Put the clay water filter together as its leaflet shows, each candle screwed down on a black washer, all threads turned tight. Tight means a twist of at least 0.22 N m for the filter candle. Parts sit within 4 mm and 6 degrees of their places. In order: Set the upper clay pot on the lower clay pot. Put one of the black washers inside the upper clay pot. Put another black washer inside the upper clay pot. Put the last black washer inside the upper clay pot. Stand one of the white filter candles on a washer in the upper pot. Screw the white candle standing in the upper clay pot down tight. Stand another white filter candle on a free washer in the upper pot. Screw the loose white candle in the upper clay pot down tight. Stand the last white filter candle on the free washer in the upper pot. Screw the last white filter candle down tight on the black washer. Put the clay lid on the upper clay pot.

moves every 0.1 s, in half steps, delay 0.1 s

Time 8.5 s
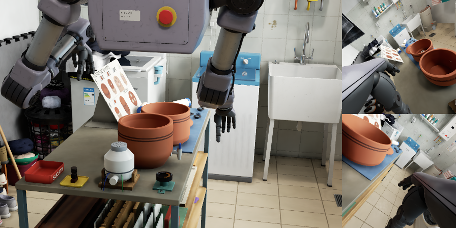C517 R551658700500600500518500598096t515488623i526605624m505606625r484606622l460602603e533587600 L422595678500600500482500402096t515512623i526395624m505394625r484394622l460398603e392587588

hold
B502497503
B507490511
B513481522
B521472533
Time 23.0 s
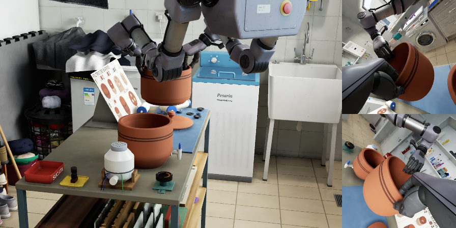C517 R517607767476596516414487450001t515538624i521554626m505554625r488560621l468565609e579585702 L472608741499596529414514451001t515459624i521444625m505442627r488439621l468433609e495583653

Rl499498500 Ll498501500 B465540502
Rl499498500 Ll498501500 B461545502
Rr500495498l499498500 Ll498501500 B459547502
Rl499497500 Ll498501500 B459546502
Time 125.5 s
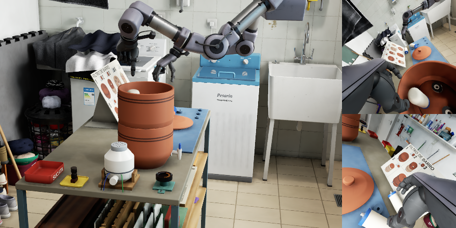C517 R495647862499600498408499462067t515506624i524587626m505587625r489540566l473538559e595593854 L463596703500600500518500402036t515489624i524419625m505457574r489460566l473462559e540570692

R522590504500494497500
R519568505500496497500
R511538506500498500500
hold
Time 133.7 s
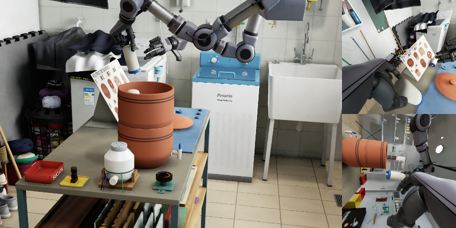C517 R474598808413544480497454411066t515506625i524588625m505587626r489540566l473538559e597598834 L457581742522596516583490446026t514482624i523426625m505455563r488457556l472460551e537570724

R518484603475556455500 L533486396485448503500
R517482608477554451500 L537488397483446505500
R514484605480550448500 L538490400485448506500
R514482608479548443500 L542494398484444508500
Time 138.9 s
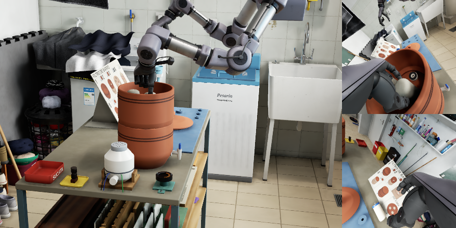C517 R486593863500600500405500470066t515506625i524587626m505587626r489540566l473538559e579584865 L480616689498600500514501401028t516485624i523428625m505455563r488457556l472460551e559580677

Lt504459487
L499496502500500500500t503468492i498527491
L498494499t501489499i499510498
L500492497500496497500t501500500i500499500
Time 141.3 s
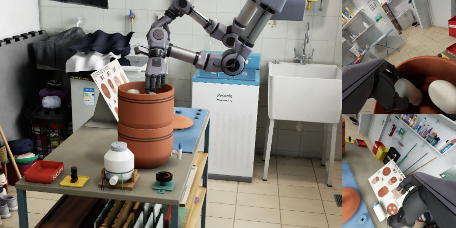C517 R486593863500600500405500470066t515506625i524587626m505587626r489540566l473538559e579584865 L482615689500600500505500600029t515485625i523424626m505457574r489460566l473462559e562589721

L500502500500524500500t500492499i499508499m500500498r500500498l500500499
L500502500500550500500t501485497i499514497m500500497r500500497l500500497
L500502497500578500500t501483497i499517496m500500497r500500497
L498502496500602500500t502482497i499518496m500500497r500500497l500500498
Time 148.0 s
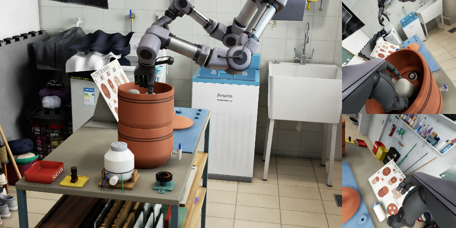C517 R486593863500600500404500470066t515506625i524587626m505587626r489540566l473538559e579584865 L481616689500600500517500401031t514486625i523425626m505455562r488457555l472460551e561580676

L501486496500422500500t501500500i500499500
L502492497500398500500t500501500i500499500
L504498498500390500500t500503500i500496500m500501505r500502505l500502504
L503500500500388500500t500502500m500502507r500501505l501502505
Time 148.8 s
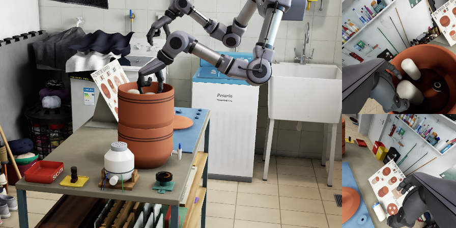C517 R486593863500600500404500470066t515506625i524587626m505587626r489540566l473538559e579584865 L481613688500600501600500506034t515488624i523420626m505457572r489459564l473463558e581595695

L504500501497388498500
L505500504497386498500
L503504505497384498500
L502506504497390498500
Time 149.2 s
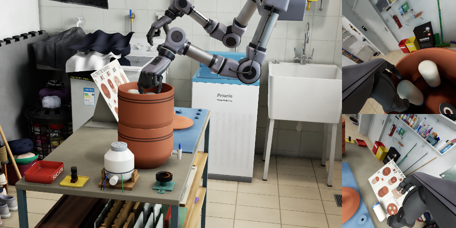C517 R486593863500600500404500470066t515506625i524587626m505587626r489540566l473538559e579584865 L482613688499600501562499578034t515488624i523420626m505457574r489460566l473462559e572594717

L502510504497408498500
L502514504498436499500t500498500i500502500
L503514502500464497500t500495500i499505500
L502508501
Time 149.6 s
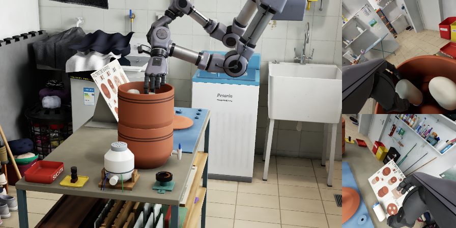C517 R486593863500600500404500470066t515506625i524587626m505587626r489540566l473538559e579584865 L483615688499600500511500599034t515487624i523421626m505457574r489460566l473462559e564590721

L500504500t500496500i499505500
L500504500500504500500
L500502500500524500500t501491499i499509498m500500498r500500498l500500499
L500502500500548500500t502484497i499515496m500500497r500500497l500500497
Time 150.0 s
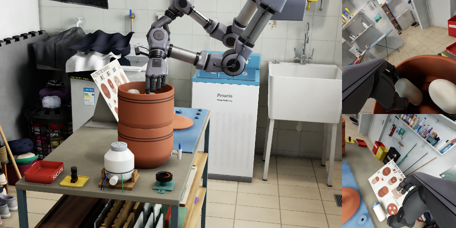C517 R486593863500600500404500470066t515506625i524587626m505587626r489540566l473538559e579584865 L483616688500600500509500600029t515484625i523425626m505457574r489460566l473462559e564591721

L498502499500578500500t502483497i499517496m500500497r500500497
L497502498500600500500t501483497i498518496m500500497r500500497l500500498
L497502498500612500500t502483497m500500497r500500497l500500498
L497502498502614501500m500500497r500500497l500500498
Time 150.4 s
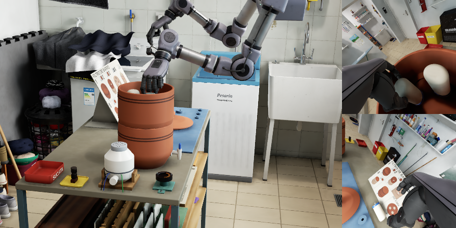C517 R486593863500600500405500470066t515506625i524587626m505587626r489540566l473538559e579584865 L482616688500600500556500583027t514483624i523425625m505457570r489460562l473462556e573594717

L497502498502614501500m500500497r500499497l500500498
L497502500502612501500
L496502502500616500500m500500497r500499498l500499498
L496502502502616501500
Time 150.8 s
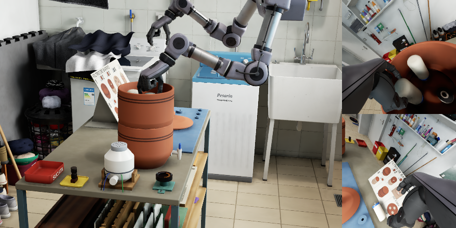C517 R486593863500600500405500470066t515506625i524587626m505587626r489540566l473538559e579584865 L481616688500600499600500503027t514483624i523426625m505457566r488459558l473462554e582594689

L498502503503614500500t504482497m500499497r500499498l500499498
L499502502503612500500
L499502502501614498500
L500502503501610498500m500499499r500499499l500499499
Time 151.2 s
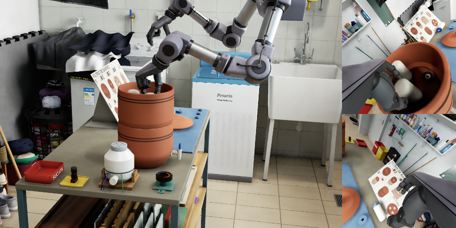C517 R486593863500600500404500470066t515506625i524587626m505587626r489540566l473538559e579584865 L481616688500600499568500427027t514483624i523426625m505456563r488458556l472461552e572584674

L500500503503590500500
L500500503503564500500
L500500503501536498500
L502500501
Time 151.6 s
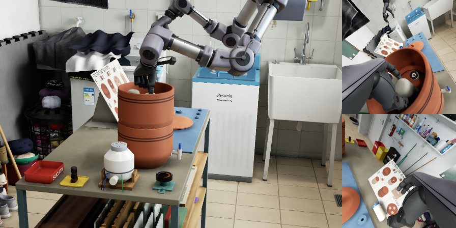C517 R486593863500600500404500470066t515506625i524587626m505587626r489540566l473538559e579584865 L481616689499600500520501402028t514483624i523426625m505455562r488457555l472460551e561580676

hold
L502502501500500500500
hold
hold
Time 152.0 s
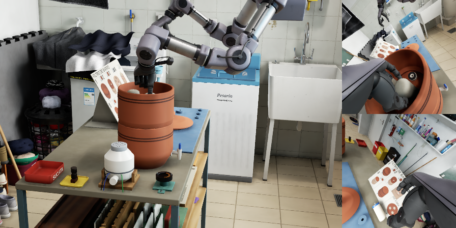C517 R486593863500600500405500470066t515506625i524587626m505587626r489540566l473538559e579584865 L481616689500600500514500401028t514483624i523426625m505455562r488457555l472460551e559579677

L500500500t502486498i499513497
L500498500500496500500t501495500i500504500
L500490500500476500500t500501500i500499500
L500484497500452500500
L501486496500422500500i500499500
L501492496500398500500t500501500i500499500
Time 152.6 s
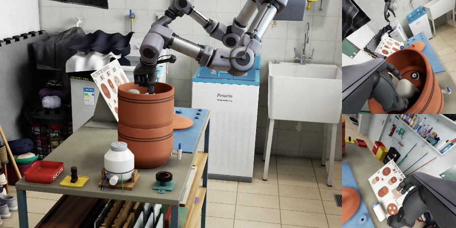C517 R486593863500600500405500470066t515506625i524587626m505587626r489540566l473538559e579584865 L480614689500600500538500408030t514485624i523425626m505455562r488457555l472460551e567582673

L504496498500388500500t500503500i500496500m500501504r500501503l500501503
L503498500500388500500t501503500m500501506r500501505l500501504
L501500498499386502500i500497500m500500506r500501505l500501504
L501500498499384502500m500500506r500501505l500501505
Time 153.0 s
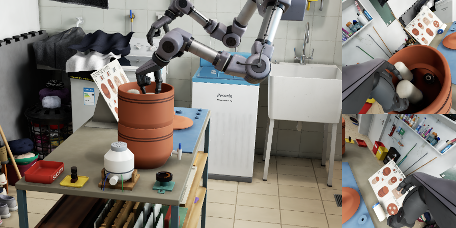C517 R486593863500600500404500470066t515506625i524587626m505587626r489540566l473538559e579584865 L481613688501600501593499464034t514487624i523421626m505456567r488458559l473461554e580591682

L503500500499384502500m500500505r500501505
L506500499498384499500m500501504r500501504l500501503
L506500502497386498500r500501503
L503500502497388498500
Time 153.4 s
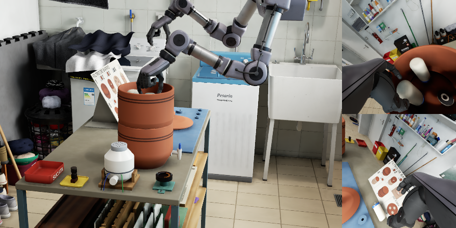C517 R486593863500600500404500470066t515506625i524587626m505587626r489540566l473538559e579584865 L482613688500600502589499546034t515487624i523420626m505457573r489459565l473462559e577596708

L502504504497386498500m500500501l500500501
L502506504497390498500
L502510504497410498500
L502514504497432498500t500498500i500502500
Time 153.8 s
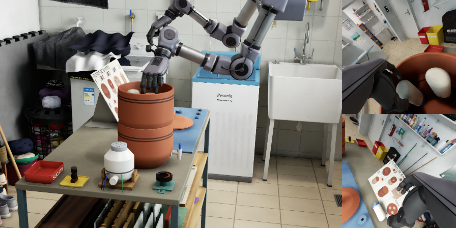C517 R486593863500600500404500470066t515506625i524587626m505587626r489540566l473538559e579584865 L482614688499600501536499593034t515488624i523420626m505457574r489460566l473462560e568593719

L502512504498464499500t500495500i499505500
L500506503
L500504500t500496500i499505500
L500504500501504498500t500498500i500503500
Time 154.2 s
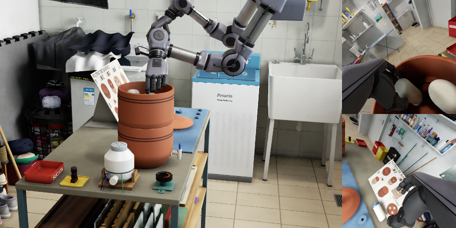C517 R486593863500600500404500470066t515506625i524587626m505587626r489540566l473538559e579584865 L483616689499600500505500600029t515484624i523423626m505457574r489460566l473462560e563590722

L501502498501524498500t501492499i499509499m500500498r500500498l500500498
L500502497500550500500t502485498i499515497m500500497r500500497
L500504497500578500500t501483497i499516496m500500497r500500497l500500497
L498502499500600500500t501481497i499518496m500500497r500500497
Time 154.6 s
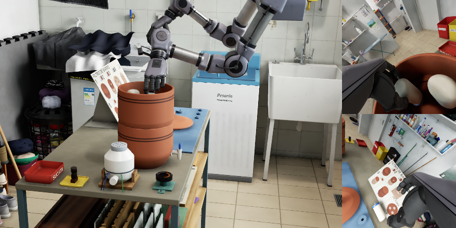C517 R486593863500600500405500470066t515506625i524587626m505587626r489540566l473538559e579584865 L482616688500600500523500597028t515484624i523426626m505457573r489460564l473462558e566592720

L497502498500612500500m500500497r500500497l500500498
L497502498500616500500m500500497r500500497l500500498
L497502498502614501500m500500497r500500497l500500498
L498502499502616501500
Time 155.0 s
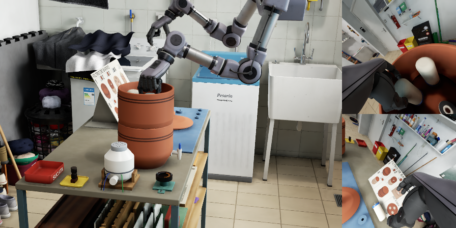C517 R486593863500600500405500470066t515506625i524587626m505587626r489540566l473538559e579584865 L482616688501600500590499544027t514483624i523426626m505457568r489460560l473462555e580596702

L497502500502616501500t503481497m500500497r500499497l500499498
L497502500502614501500
L497502500502612501500m500500497l500499498
L499502502503612500500m500499498r500499499l500499498
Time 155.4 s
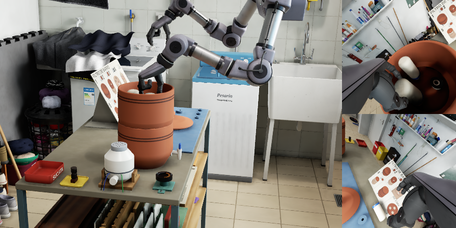C517 R486593863500600500405500470066t515506625i524587626m505587626r489540566l473538559e579584865 L481616688500600499596499471027t514483624i523426626m505456565r488459557l473462553e581591683

L499502502503614500500
L499502502503610500500
L500502503503590500500
L500502503501566498500
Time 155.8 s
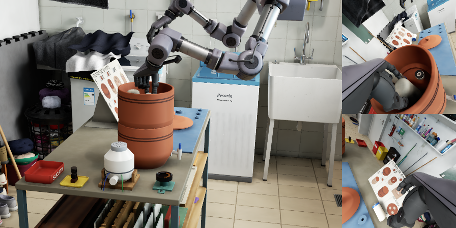C517 R486593863500600500404500470066t515506625i524587626m505587626r489540566l473538559e579584865 L481616689500600500544500410027t515483624i523426626m505456563r488458556l472461551e567582674

L500502503500538500500
hold
hold
L500502500501500498500
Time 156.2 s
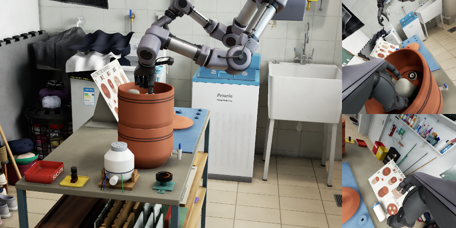C517 R486593863500600500405500470066t515506625i524587626m505587626r489540566l473538559e579584865 L481616689499600500514500401027t515483624i523426626m505456563r488458556l472461551e559579677

hold
hold
L500500500t501486498i499513497r500499500l500499500
L500498500500496500500t501495499i500505499
L498492499500476500500t500501500i500499500r500501500l500501500
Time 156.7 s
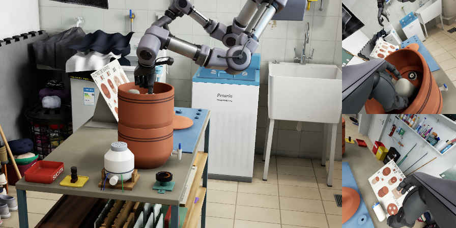C517 R486593863500600500404500470066t515506625i524587626m505587626r489540566l473538559e579584865 L481616689500600500514500401028t514483624i523426626m505456563r488457556l472460551e559579677

L498484499500452500500r500501500l500501500
L500484497500422500500
L501490496500400500500t500501500i500499500
L504498498500390500500t500503500i500496500m500501504r500501504l500501503
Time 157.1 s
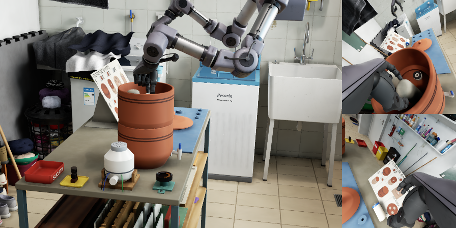C517 R486593863500600500405500470066t515506625i524587626m505587626r489540566l473538559e579584865 L480614688500600499555499417029t514484624i523424626m505456563r488458556l472461551e572583673

L503500500500388500500t501503500m500501507r500501505l500501505
L503500500500386500500i500497500m500501507r500500507l500502505
L504500498499384502500m500500506r500501506l500501505
L504500498499386502500m500500504
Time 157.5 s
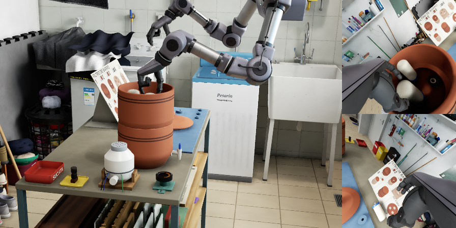C517 R486593863500600500404500470066t515506625i524587626m505587626r489540566l473538559e579584865 L481613688501600501597499474033t515487624i523421626m505457570r489459561l473462556e580591682

L504502501498386499500
L504502501498384499500r500500501
L503500502497386498500l500500501
L503504502497388498500
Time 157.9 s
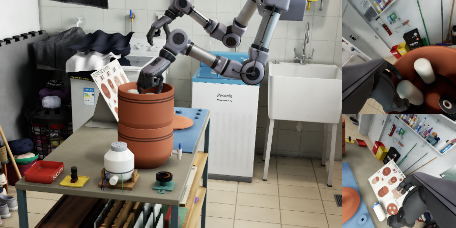C517 R486593863500600500404500470066t515506625i524587626m505587626r489540566l473538559e579584865 L482613688499600502583500556034t515487624i523420626m505457574r489460565l473463559e578596708

L502506507497390498500m500500501
L502510507497410498500
L502514504498434499500t500498500i500502500
L502512501500466497500t500495500i500505500
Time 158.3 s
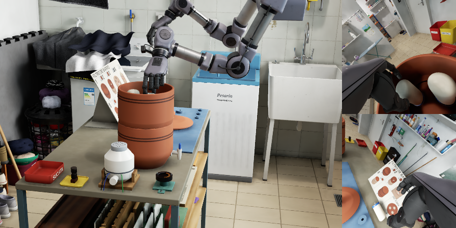C517 R486593863500600500404500470066t515506625i524587626m505587626r489540566l473538559e579584865 L482615688499600500515500599034t515487624i523420626m505457574r489460566l473463560e564590721

L502508501
Lt500501500i500505500
L500504500500504500500t500499500i500502500
L498504499500524500500t500493499i499508499m500500498r500500499l500500499
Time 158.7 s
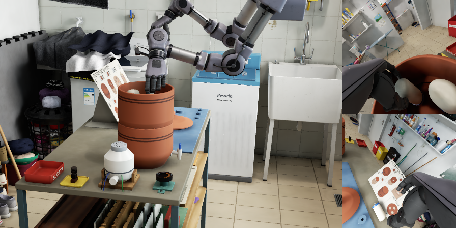C517 R486593863500600500404500470066t515506625i524587626m505587626r489540566l473538559e579584865 L483616688500600500506500600030t515486625i523424626m505457574r489460566l473463560e563590721

L498502499500548500500t501485498i499514497m500500497r500500497l500500497
L500502497500578500500t501482497i499517496m500500497
L500502497500602500500m500500497r500500497l500500497
L500500497500612500500t502481497i499518496m500500497r500500497
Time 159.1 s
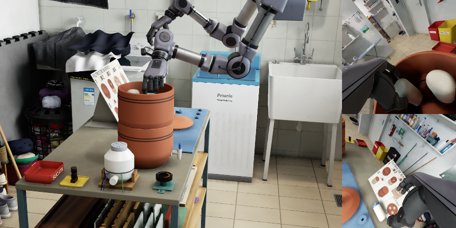C517 R486593863500600500405500470066t515506625i524587626m505587626r489540566l473538559e579584865 L482617688500600500548500588027t514483624i523426626m505457571r489460563l473463557e573594717

L497500498500612500500t502482497m500500497l500500498
L497500498502614501500m500500497r500500497l500500498
L497500498502614501500
L497500500502616501500m500500497r500499497l500499498
